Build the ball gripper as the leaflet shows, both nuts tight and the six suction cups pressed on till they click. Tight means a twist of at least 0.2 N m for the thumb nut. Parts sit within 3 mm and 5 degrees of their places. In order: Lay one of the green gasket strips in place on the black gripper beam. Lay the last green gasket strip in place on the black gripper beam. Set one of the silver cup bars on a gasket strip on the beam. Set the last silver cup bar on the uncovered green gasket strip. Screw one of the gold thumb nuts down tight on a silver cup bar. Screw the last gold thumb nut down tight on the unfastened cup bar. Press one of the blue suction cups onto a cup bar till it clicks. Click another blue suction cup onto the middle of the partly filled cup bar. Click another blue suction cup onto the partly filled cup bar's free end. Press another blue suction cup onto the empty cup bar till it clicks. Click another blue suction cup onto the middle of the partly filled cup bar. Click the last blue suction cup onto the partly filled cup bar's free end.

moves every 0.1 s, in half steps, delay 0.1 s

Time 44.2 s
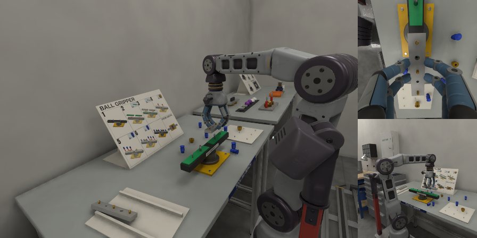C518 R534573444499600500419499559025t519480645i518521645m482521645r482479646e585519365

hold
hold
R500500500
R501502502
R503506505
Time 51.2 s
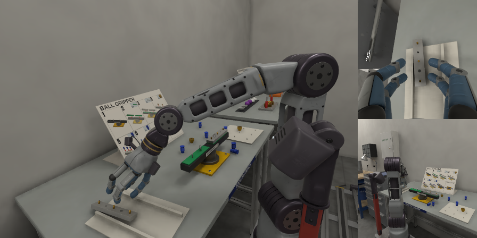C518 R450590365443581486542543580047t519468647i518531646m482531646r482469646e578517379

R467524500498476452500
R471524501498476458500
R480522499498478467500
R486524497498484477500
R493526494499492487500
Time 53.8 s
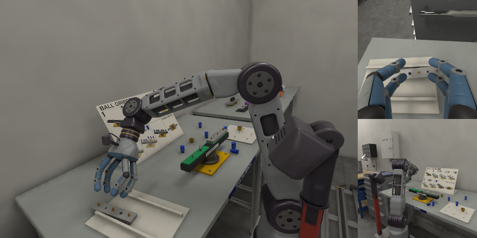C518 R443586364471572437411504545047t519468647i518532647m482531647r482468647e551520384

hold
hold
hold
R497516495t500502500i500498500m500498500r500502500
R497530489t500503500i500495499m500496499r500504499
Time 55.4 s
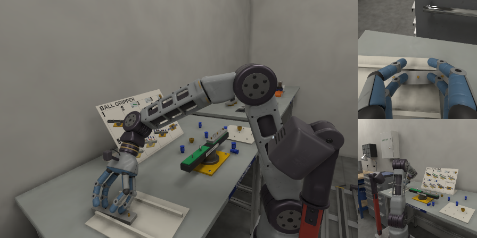C518 R441596360470571436409499542043t519471647i518529646m482529647r482471647e548521384

R499512498
R499512498
R500500500
hold
hold
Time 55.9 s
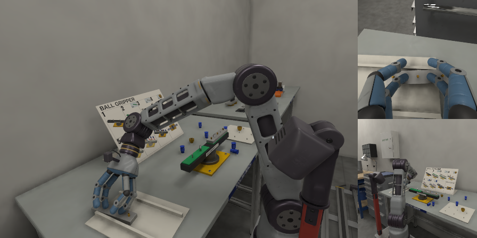C518 R441597360470571436409499542043t519471647i518529646m482529646r482471647e548521384

hold
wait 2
R490504506
R482506512
R480506515
R480506515m500504501
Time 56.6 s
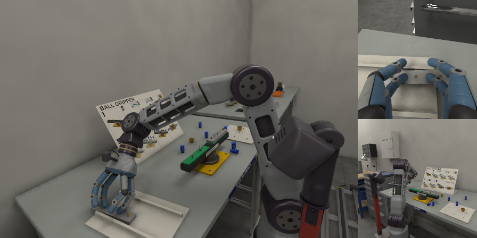C518 R439597362470571436409499542043t519471647i518529646m482526646r482470647e546522384

R477506517m500505501
R477506517
R477506517m500507502
R478506515r500502499
R477506517m500508502
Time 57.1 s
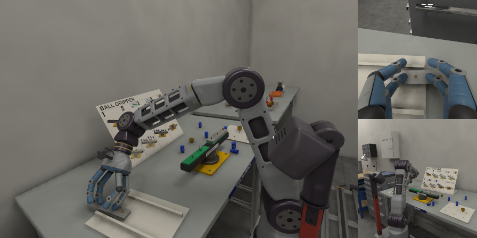C518 R434597366470571436409499542043t519471647i518529646m482526646r482470647e541523386

R479506517m500508502
R479506517m500508502
R477506517m500508502r500501501
R477504517m500508501
R480504515r500499501
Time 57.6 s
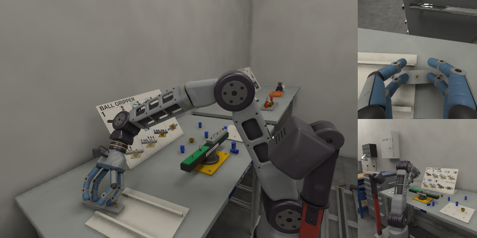C518 R429598370470571436409499542043t519471647i518529646m482529647r482473646e536525388

R487502509
R493498504r500498501
R499486504
R502474509m500500499r500498501
R507456514m500496499r500499500
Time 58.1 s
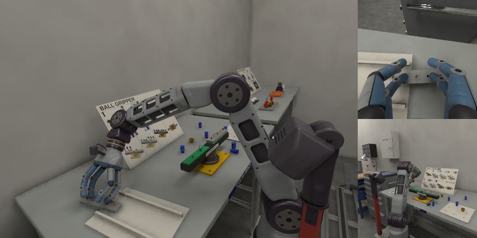C518 R427596372470571436409500542043t519471647i518529646m482535647r482471647e534527389

R508448518m500495499
R507460514r500500499
hold
hold
hold
R496504499502512484500t500498500i500502500m500501500r500498500
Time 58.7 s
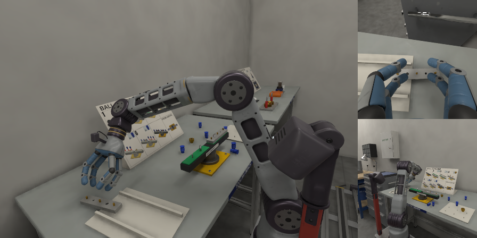C518 R428588375470571436409499542043t519471647i518529646m482530646r482471646e537525390

R492506498506526467500
R489512495512544452500
R489514495519558441500m500501500
R489518493524572438500
R489522495526580438500
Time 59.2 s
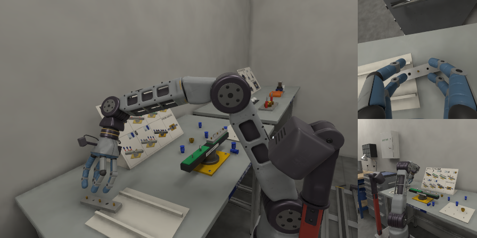C518 R427590374478584450428521566046t519469647i518531646m482531646r482469646e533527387

R489522495528584445500
R489524495531588450500
R493522494533586459500
R493522496531582467500
R495520497526568478500
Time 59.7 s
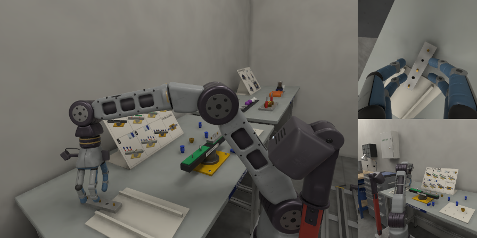C518 R425596374497599483502517599046t519469647i518531646m482531646r482469646e521533381

R497520497522550485500
R500526498512528493500
R500530498505510497500
R502520500
hold
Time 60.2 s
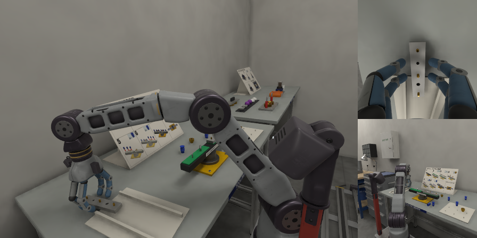C518 R424602374506600498540500592046t519469647i518531646m482531646r482469646e515536377

hold
hold
Rt500504500i500497500m500497500r500503500
Rt500507500i500493500m500493500r500506500
Rt500510500i500490500m500490500r500510500
Rt500505500i500495500m500495500r500504500
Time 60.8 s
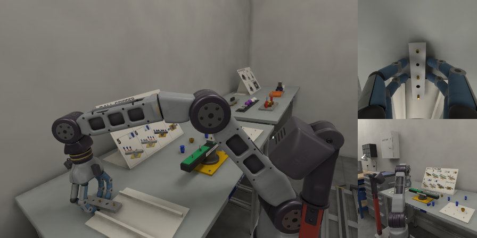C518 R424603374506600498540499592037t519474647i518527646m482527646r482473646e515536377

Rt500504500i500495500m500495500r500504500
Rt500504499i500495499m500495499r500504499
Rt500512496i500483495m500483495r500516495
Rt500520492i500473489m500474489r500526489
Rm500474489
R500500500t499517493i500477490m500477490r500522491
Rt499515494i500478491m500479491r500520492
Ri500479492m500480492r500519493
Rt500514494i500480492
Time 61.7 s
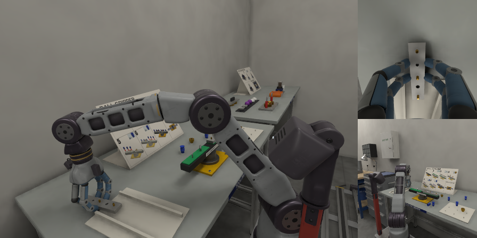C518 R424603374506600498540499592026t518479646i518521646m482521646r482479646e515536377

R502488500t500521491i500471487m500471487r500528488
R503466503500498500500t500526488i500465482m500465482r500534483
R518446509500488502500t500527487i500463480m500464480r500536481
R543434519500476502500m500464481r500535482
R569430530498464501500i500464481
R588434537498454501500
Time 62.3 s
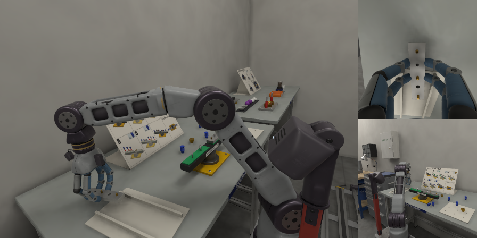C518 R428594376505600498532500595025t519480646i518521646m482521646r482479645e520533378

R599440540498448501500
R603446541500446502500
R605452541500446502500
R607454544500446502500
R608458544500446500500
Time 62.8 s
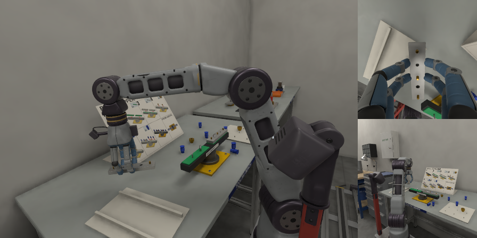C518 R453580386503600499488502599025t519480646i518521646m482521646r482479645e545522381

R610462545500448500500
R613466543500448500500
R613470543500450502500
R612478545500452502500
R612484545500454500500
